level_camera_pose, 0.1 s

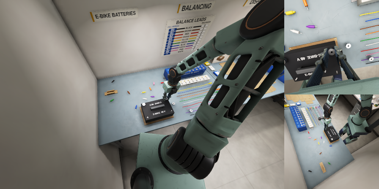R 193 648 404, 0 100 0, 95 0 31, 22. Base. Camera 753, 0 83 56, 100 0 0
R548662351500600500595500531022 B500500500

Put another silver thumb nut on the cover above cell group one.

R549662351500600500598500481011
